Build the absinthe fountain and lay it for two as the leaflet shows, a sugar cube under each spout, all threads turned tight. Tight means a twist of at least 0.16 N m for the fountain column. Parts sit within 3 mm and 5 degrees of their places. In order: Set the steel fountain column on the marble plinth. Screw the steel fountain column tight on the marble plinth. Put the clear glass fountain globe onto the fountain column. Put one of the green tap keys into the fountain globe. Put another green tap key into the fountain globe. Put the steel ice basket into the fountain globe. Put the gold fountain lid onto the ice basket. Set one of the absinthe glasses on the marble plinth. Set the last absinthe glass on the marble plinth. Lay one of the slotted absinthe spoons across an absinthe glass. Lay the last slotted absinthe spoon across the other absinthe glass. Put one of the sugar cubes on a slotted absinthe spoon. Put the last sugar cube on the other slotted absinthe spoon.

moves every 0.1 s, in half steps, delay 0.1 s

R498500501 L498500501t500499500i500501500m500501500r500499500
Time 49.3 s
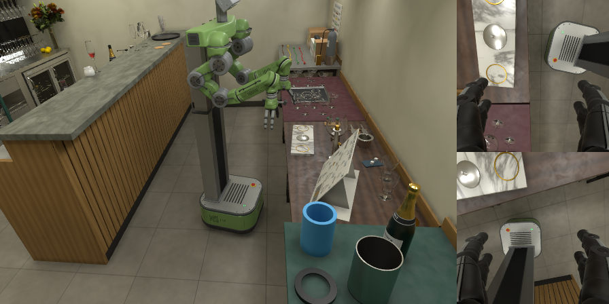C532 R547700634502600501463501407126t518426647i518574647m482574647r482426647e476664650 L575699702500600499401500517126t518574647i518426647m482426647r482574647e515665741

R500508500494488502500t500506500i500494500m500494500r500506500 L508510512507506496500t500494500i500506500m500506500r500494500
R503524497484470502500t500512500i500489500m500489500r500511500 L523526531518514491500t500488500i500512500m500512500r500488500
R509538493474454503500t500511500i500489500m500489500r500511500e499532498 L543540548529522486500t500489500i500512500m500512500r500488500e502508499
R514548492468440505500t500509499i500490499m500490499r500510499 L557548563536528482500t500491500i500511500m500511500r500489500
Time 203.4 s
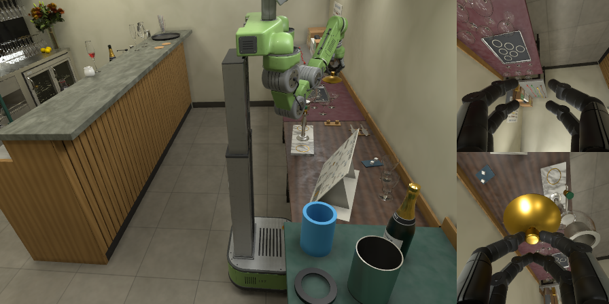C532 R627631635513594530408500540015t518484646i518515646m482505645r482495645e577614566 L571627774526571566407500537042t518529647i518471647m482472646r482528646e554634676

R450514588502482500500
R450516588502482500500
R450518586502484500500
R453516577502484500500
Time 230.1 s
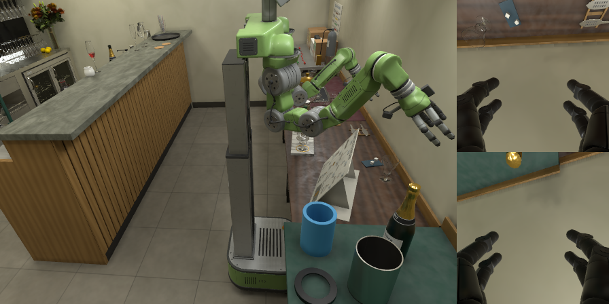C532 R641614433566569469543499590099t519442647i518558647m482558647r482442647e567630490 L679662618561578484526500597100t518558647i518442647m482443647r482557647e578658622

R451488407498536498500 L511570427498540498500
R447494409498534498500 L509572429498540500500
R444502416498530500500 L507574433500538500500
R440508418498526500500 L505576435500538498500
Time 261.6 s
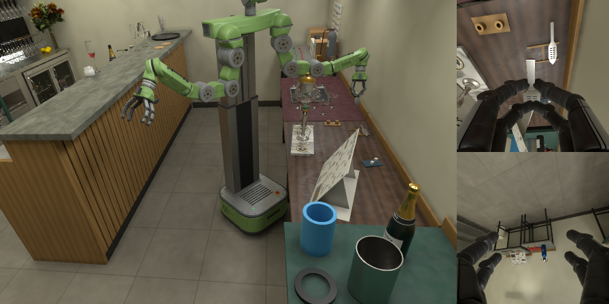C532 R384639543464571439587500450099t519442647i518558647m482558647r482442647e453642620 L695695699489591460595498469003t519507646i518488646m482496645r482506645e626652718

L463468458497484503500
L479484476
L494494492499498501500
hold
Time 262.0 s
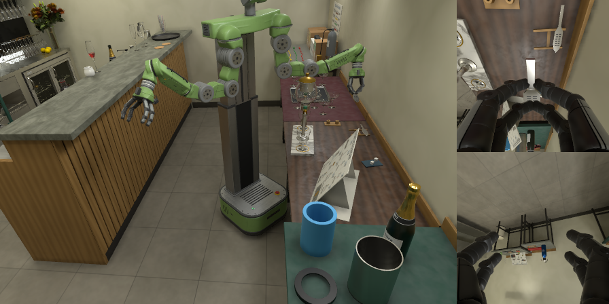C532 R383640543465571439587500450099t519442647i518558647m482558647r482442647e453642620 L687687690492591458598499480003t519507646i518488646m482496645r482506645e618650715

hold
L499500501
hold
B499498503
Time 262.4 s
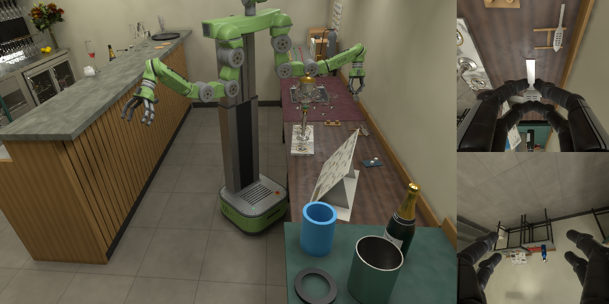C532 R384639543465571439587500450099t519442647i518558647m482558647r482442647e453642620 L688687690492590458598500480003t519507646i518488646m482496645r482506645e618650715

B496494510
B490489521
B485483533
B480477544
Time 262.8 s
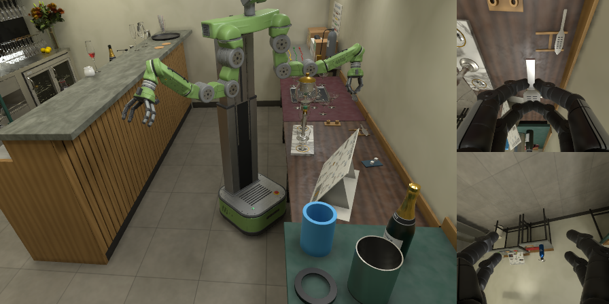C532 R386639539466571438588500453099t519442647i518558647m482558647r482442647e452642618 L685688694492590458598500482003t519507646i518488646m482496645r482506645e615650718

B477471553
B473467561
B471463568
B469460573
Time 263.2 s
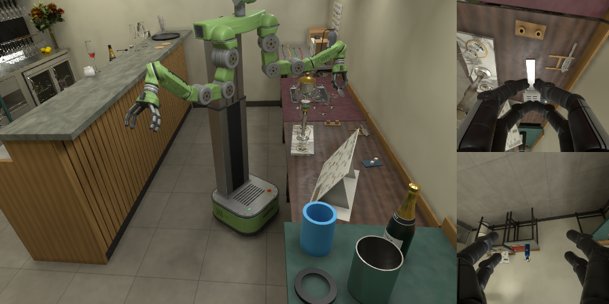C532 R396639521476571433594500467099t519442647i518558647m482558647r482442647e450642609 L668687721499590457600500498003t519507646i518488646m482496645r482506645e596650732

B468458577
Lt499476486i501537477 B467457580
B467457579
B468458578
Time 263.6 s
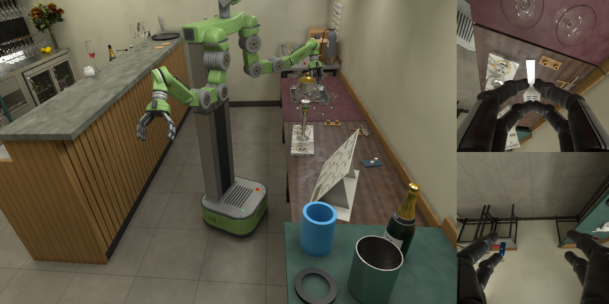C532 R418639496492571430599500489099t519442647i518558647m482558647r482442647e450642594 L637687752509590458598500521003t519507646i518488646m482496645r482506645e564650747

B469460575
B471462570
B473466562
B476471555
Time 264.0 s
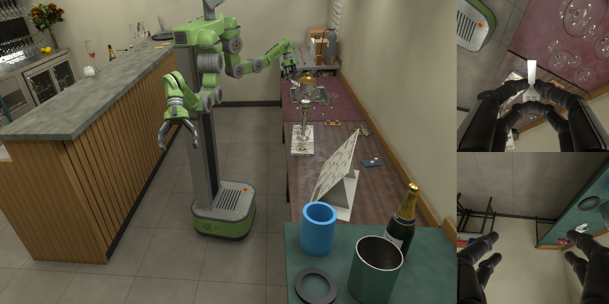C532 R443640477508571430599500511099t519442647i518558647m482558647r482442647e453642580 L600687776518590461591500542003t518507646i518488646m482496645r482506645e530650755

B480476546
B485481536
B489487525
B494493513
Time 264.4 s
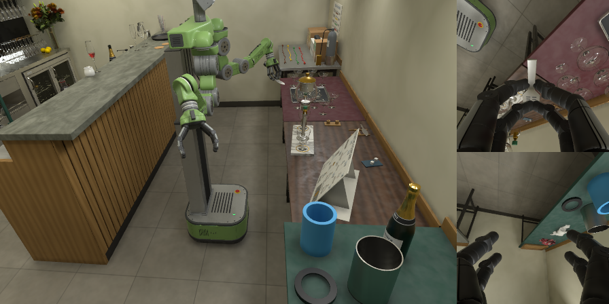C532 R461640468518571432597500525099t519442647i518558647m482558647r482442647e457642572 L574687786524590464584499554003t518507646i518488646m482496645r482506645e508650756

hold
hold
hold
hold
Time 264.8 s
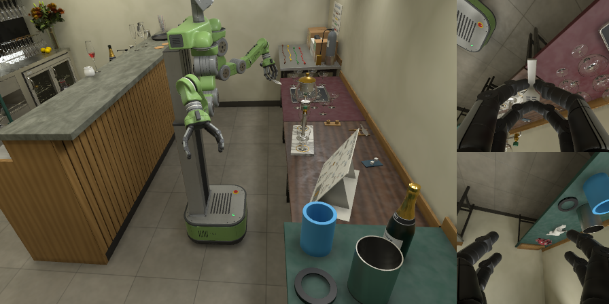C532 R465640467519571432596500528099t519442647i518558647m482558647r482442647e457642571 L570687787524590465583500556003t518507646i518488646m482496645r482506645e504650755

hold
hold
hold
hold
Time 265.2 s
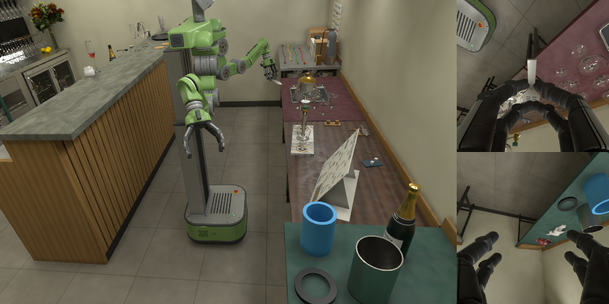C532 R465640467519571432596500528099t519442647i518558647m482558647r482442647e457642571 L570687788524590465583500556003t518507646i518488646m482496645r482506645e504650755

hold
hold
R498504502 L498504502
R496516500e500518500 L498516500e500518500
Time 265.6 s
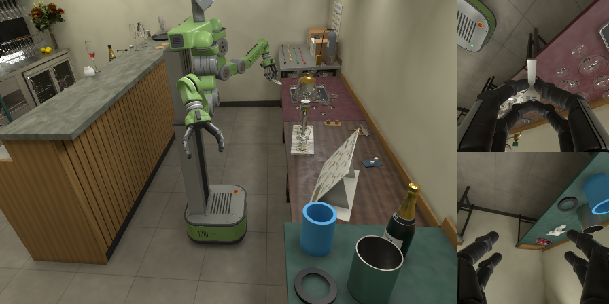C532 R465640467519571432596500528099t519442647i518558647m482558647r482442647e457642571 L570687788524590465583500556003t518507646i518488646m482496645r482506645e504650755

R496534500e500534500 L498534500e500534500
R498546500e500544502 L498546500e500546500
R498550502e500548502 L498550500e500548500
R498548502e500548502 L498548502e500548500
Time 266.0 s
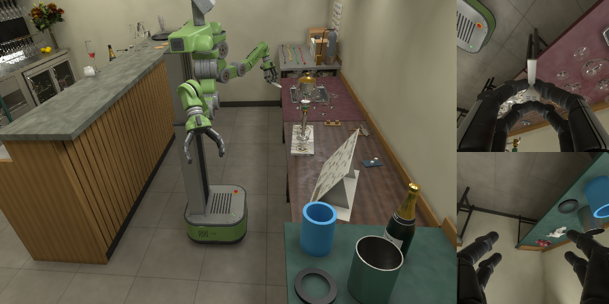C532 R465646467519571432596500528099t519442647i518558647m482558647r482442647e457648571 L570694788524590465583500556003t518507646i518488646m482496645r482506645e504657755

R498538502e500542498 L498538502e500542500
R498520500e500528496 L498522502e500526500
L498506500e500512502
hold
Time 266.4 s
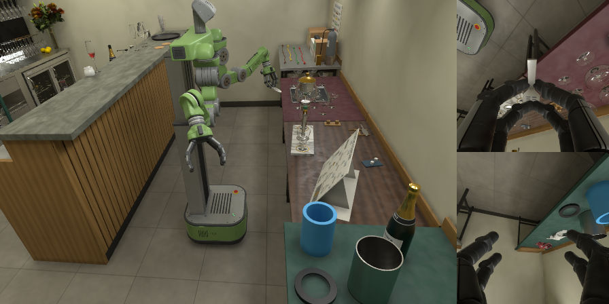C532 R465655467519571432596500528099t519442647i518558647m482558647r482442647e457657571 L570702788524590465583500556003t518507646i518488646m482496645r482506645e504665755

hold
hold
R498500502 L501498474500502500500
L502496446500504500500
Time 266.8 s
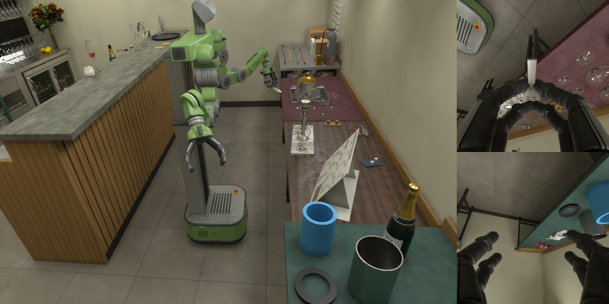C532 R465655467519571432596500528099t519442647i518558647m482558647r482442647e457657570 L570702788524590465583500556003t518507646i518488646m482496645r482506645e504666755

L504494422500506500500
L505492410500508500500
L505492404498508500500t501476486i499536477
L505492400498508500500i499536477
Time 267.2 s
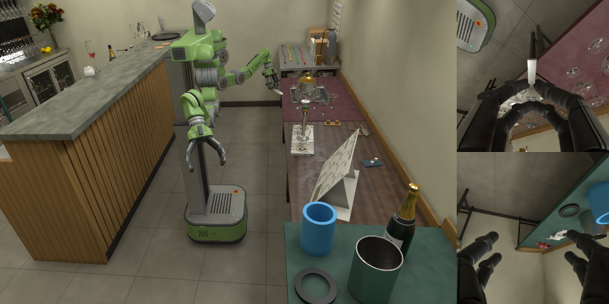C532 R465655467519571432596500528099t519442647i518558647m482558647r482442647e457657570 L572701772523591465585499553003t518507646i518488646m482496645r482506645e502667747

L505494400498508500500i499536477
L505496400498506500500i499536477
L505496400498506500500i499536477
L505494400498506500500i499536477
